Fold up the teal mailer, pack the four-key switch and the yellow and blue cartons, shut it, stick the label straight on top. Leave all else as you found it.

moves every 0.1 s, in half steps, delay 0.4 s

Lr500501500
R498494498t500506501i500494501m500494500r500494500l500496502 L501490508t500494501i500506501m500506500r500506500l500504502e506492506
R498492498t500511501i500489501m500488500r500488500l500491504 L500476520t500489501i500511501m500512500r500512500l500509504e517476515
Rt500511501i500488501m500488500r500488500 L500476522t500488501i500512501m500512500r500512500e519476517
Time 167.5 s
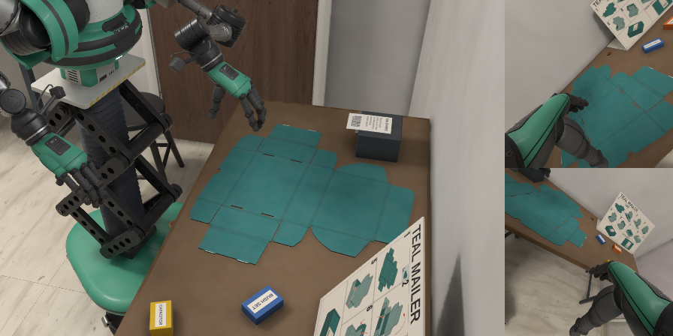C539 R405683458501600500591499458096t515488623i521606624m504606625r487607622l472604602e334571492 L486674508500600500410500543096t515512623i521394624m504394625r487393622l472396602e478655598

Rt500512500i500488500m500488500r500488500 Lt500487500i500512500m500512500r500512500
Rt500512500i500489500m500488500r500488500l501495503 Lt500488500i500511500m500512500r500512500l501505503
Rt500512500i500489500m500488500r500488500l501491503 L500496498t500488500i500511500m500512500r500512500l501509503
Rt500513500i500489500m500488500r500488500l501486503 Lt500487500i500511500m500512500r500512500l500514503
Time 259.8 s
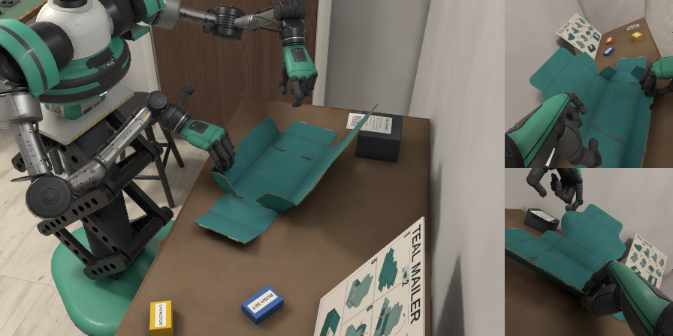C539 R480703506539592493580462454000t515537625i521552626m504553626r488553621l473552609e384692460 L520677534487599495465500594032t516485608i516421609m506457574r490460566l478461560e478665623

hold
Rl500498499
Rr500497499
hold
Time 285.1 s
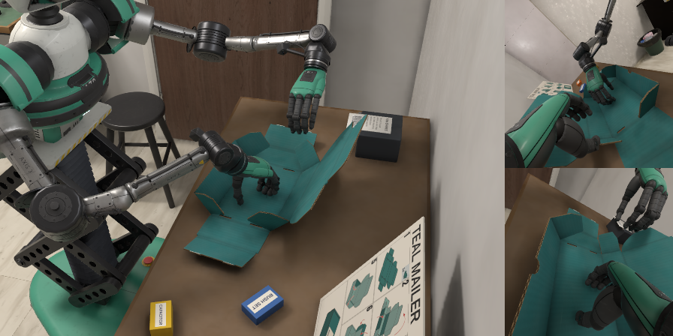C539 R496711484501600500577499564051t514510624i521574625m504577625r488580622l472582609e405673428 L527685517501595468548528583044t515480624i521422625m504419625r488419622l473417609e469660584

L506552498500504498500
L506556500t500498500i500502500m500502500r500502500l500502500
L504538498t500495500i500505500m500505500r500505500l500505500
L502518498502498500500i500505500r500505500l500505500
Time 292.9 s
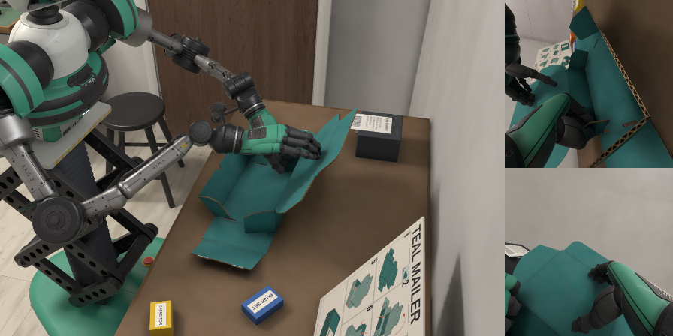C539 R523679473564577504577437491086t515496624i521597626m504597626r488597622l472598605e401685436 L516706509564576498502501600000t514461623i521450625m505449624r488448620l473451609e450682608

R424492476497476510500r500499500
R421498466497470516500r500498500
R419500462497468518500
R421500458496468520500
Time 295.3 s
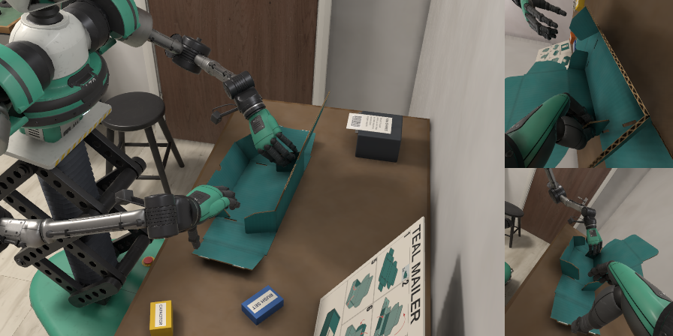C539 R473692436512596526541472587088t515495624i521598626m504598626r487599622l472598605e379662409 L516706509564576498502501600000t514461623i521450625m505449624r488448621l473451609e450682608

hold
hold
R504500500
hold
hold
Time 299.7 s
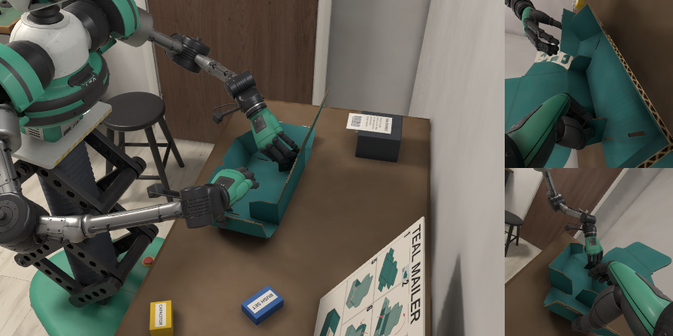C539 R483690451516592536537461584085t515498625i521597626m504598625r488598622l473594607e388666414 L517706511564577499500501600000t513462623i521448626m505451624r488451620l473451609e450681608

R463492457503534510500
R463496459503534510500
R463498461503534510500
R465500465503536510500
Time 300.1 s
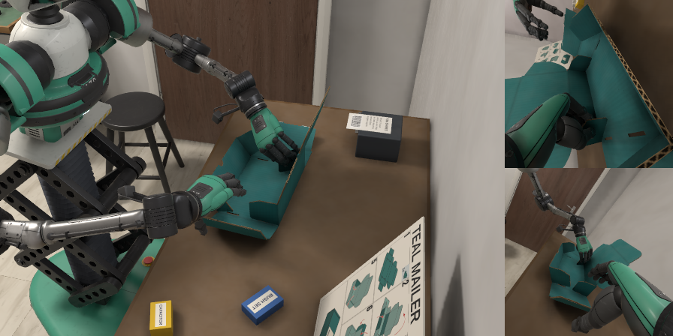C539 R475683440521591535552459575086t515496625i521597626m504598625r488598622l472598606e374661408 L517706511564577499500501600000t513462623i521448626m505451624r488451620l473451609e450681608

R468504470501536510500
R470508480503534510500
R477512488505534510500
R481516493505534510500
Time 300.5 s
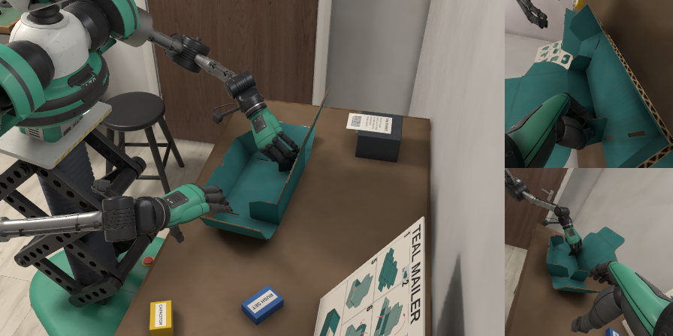C539 R467682432524592531573462558086t515496625i521597626m504598625r488598622l472598606e357652404 L517706511564577499500501600000t513462623i521448626m505451624r488451620l473451609e450681608

R484520497505534510500
R484522499505536510500
R484522501505536510500
R486520503503532510500
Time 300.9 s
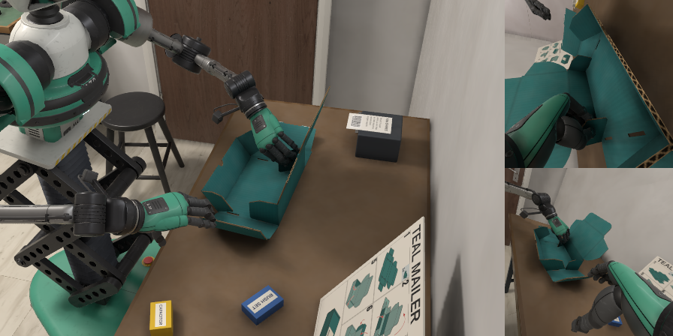C539 R461684429524593527587467536086t515496625i521597626m504598625r488598622l472598606e347639404 L517706511564577499500501600000t513462623i521448626m505451624r488451620l473451609e450681608

R494512502502520506500
hold
R502502498
hold
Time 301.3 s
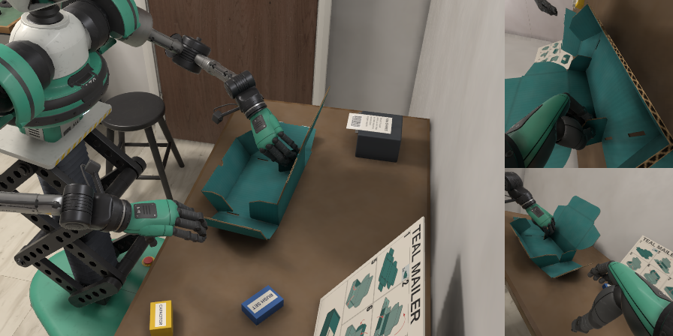C539 R457689430525594524595472511086t515496625i521597626m504598625r488598622l472598606e343629405 L517706511564577499500501600000t513462623i521448626m505451624r488451620l473451609e450681608

R504500500500498500500t500498500i500502500m500501501r500502500l500501499
R514496505498484496500 L496528496
R525492512497470490500m500501500 L496530496
R531490518497464488500
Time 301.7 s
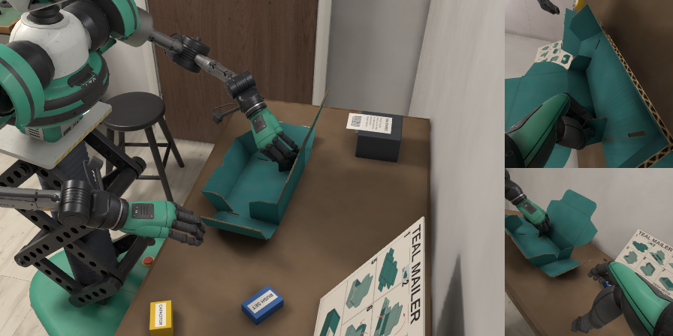C539 R457689430525594524596473508086t515496625i521597626m504598625r488598622l472598606e343628406 L517706511564577499500501600000t513462623i521448626m505451624r488451620l473451609e450681608

R533490517497464488500 L496530496
R535490517497464486500
R533490517495464486500
R535492517497464488500e550560502
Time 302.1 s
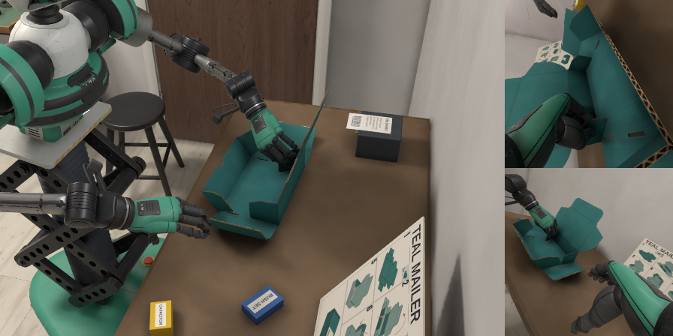C539 R461687433526593526591468526090t515494625i521599626m504599625r488600622l473596606e346637404 L517706511565576498500502600000t513462623i521449626m505451624r488451620l473451609e450682608

R535496515497464490500e559562508
R539498515499464490500e565560511
R539502513501464490500e573554516
R541506513501462492500e580546520
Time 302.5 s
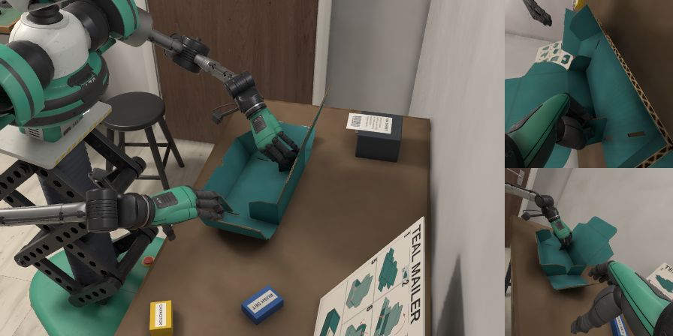C539 R468685437527591530578461550090t515494625i521599626m504599625r488600622l473596606e355651404 L517706511565576498500502600000t513462623i521449626m505451624r488451620l473451609e450682608

R543508513501462492500
R543510513501464492500
R541512515503466492500
R535524517507472491500
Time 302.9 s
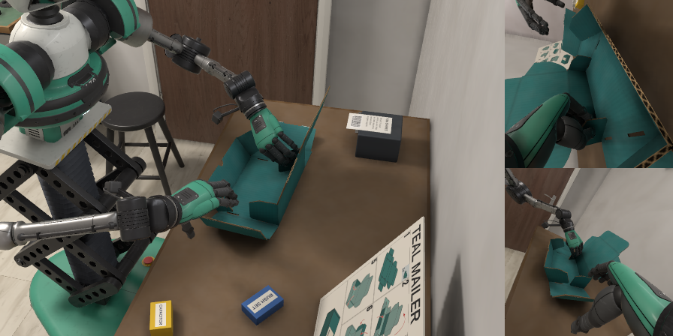C539 R475684440524590537558456569090t515494625i521599626m504599625r488600622l473596606e370663408 L517706511565576499500502600000t513462623i521448626m505451624r488451620l473451609e450682608

R528538520512480493500
R518552523513490493500
R512558527517496493500
R512556531516500495500
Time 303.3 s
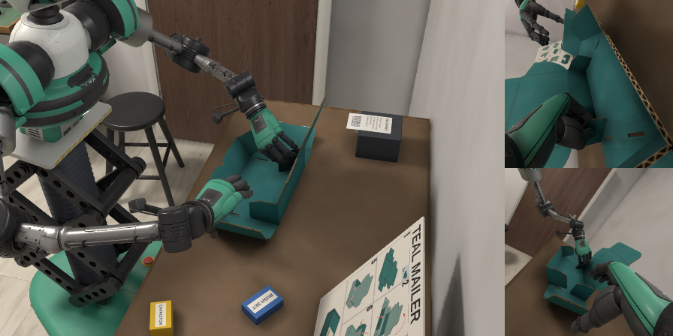C539 R483687444520587546536450579090t515494625i521599626m504599625r488600622l473596606e387668414 L517706511565576499500502600000t513462623i521448626m505451624r488451620l473451609e450682608

R515546535512500495500
R515530535
R515518535504500500500e505508510
R515506535
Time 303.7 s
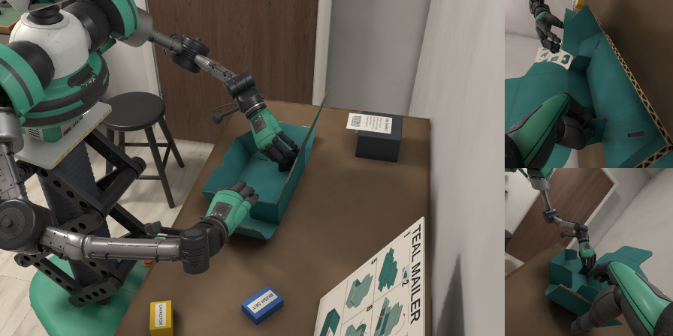C539 R486698450522580556529440574090t515494625i521599626m504599625r488600622l473596606e391675420 L517706511565576499500502600000t513462623i521449626m505451624r488451620l473451609e450682608

R514496531500502500500
R514482527
R512472527500500500500
R512468529
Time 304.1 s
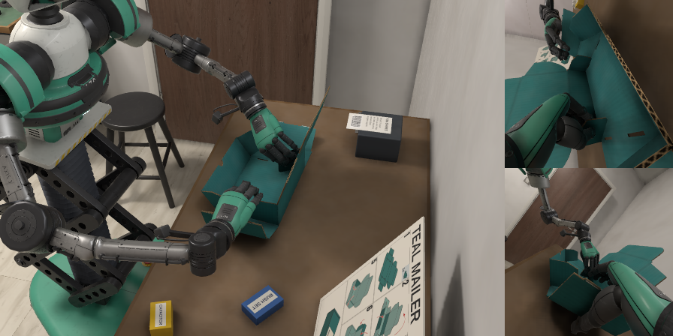C539 R489702458523578559528437572090t515494625i521599626m504599625r488600622l473596606e393678423 L517706511565576498500502600000t513462623i521449626m505451624r488451620l473451609e450682608

R514468529
R514474529t501502500
R514480531t501503500
R515488533
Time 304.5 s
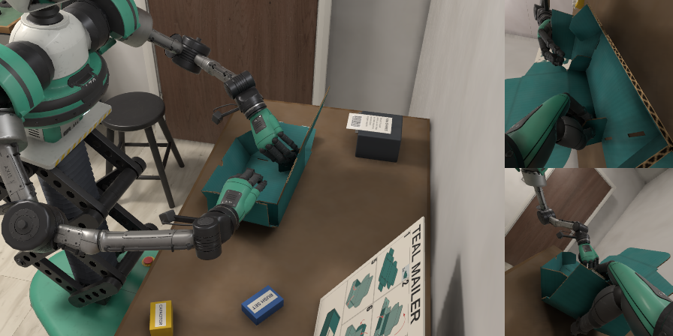C539 R491696464523578558528437573091t515493624i521599626m504599625r488600622l473596606e394677423 L517706511565576499500502600000t513462623i521448626m505451624r488451620l473451609e450682608

R514494531t501506501 L496530496
R512498519
Rt501507502
Rt500509502
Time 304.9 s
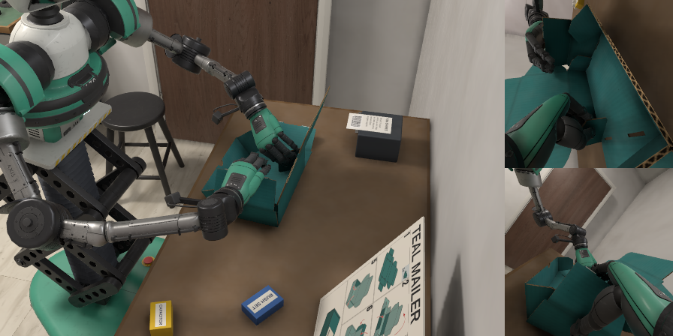C539 R493692471523578559528437572093t515491623i521599626m504599625r488600622l473596606e397677425 L517706511565576499500502600000t513462623i521448626m505451624r488451620l473451609e450682608

hold
R502502496500500500500t500511502
R500506478496500502500
R497512456492500503500t499511502e495484484
R492522446490502503500t499508502
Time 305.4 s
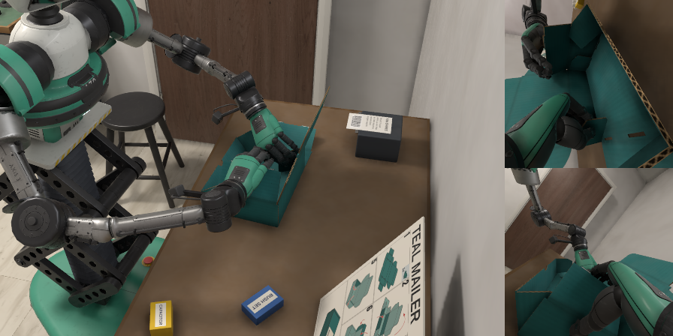C539 R494691474523578558528437573094t516490623i521599626m504599625r488600622l472597606e398677425 L517706510565576499500501600000t513462623i521448626m505451624r488451620l473451609e450682608

R488528447492502505500t499503500i500498500m500498500r500498500l500501499
R482516449494502504500t499500500
R476494448492504505500t500497499
R470470450490508505500t500496499 L496520496
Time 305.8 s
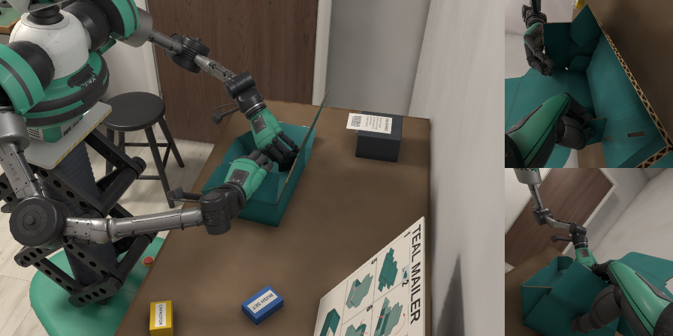C539 R493693468522580555529441575085t516499625i521599626m504599625r488600622l472597606e396675423 L517706511565576498500502600000t513462623i521448626m505451624r488451620l473451609e450682608

R464452451490512505500 L496512498
R462450453490514507500t500498500 L496508502502498504500
R460458455493518509500e443462462 L499506510500492504500
R461470459495524510500 L499506516500488502500
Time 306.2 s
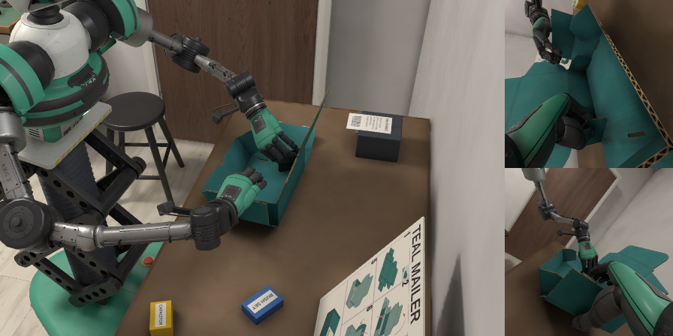C539 R488694457521584550533446577083t515499625i521597626m504597625r488598622l473595607e390672418 L517706511565576498501502600000t513462623i521448626m505451624r488451620l473451609e450682608

R459480461497528510500 L499508518502488502500
R461488461497530512500 L499514512502492502500
R461494461499532512500 L500520506
R463498465499534512500 L500526504t507469484i497519491m500509495r501505498
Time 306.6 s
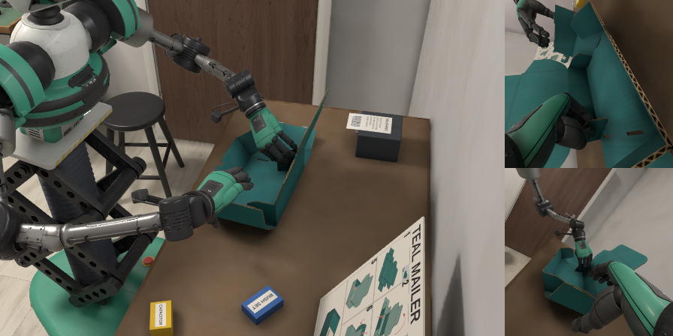C539 R480684447523588541545453576086t515496625i521597626m504597625r488598622l473595607e377665410 L517706512563577501497502600000t513461623i522449626m505449624r488449620l473451609e450682609

R465500469499534512500 L500530504
R470504474501534512500 L502530504t507468484i497519491m500508496r500502499
R474508480501534512500
R481514489503534512500
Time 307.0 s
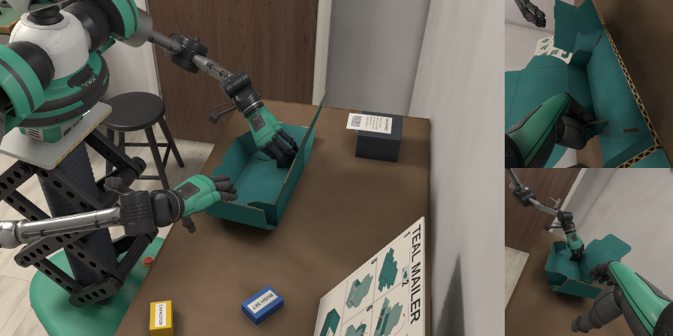C539 R471682439524591534565459564086t515497625i521597626m504597625r488598622l473595607e362656405 L516706513564577503493502600000t512461623i522450626m505448625r488447621l473451609e449682609

R484518495503534510500
R486522501503534510500
R486522503505534510500
R486524503505536510500
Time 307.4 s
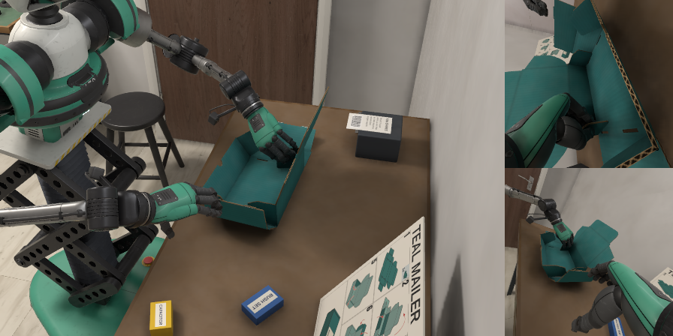C539 R464683434524593528583465544086t515497625i521597626m504597625r488598622l473595607e350644404 L516706513564576503493502600000t511461623i522450625m505449624r487447621l473451609e448683609

R488520503505532508500
R494514504504520506500
hold
hold
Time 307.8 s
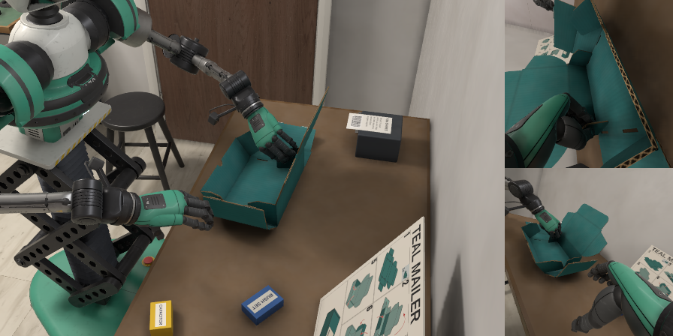C539 R460687434525594525593470520086t515497625i521597626m504597625r488598622l473595607e345634405 L516706513564576503493502600000t511461623i522450625m505449624r487447621l473451609e448683609

hold
R500520504500510500500
R497538510502520498500
R498542520504522496500
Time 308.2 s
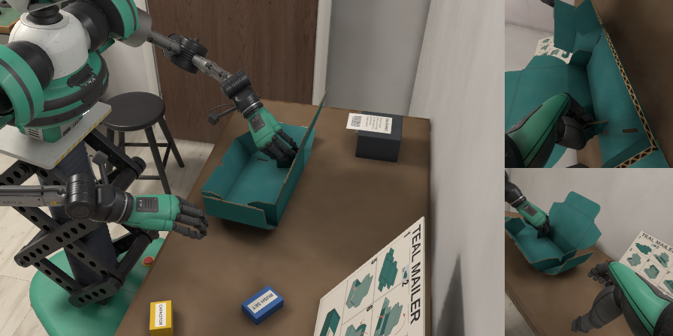C539 R458689435525594524596473508086t515497625i521597626m504597625r488598622l473595607e344632405 L516706513564576503493502600000t511461623i522450625m505449624r487447621l473451609e448683609

R502538532504522496500
R509530543504520496500
R518516553502516496500
R523506560500514494500
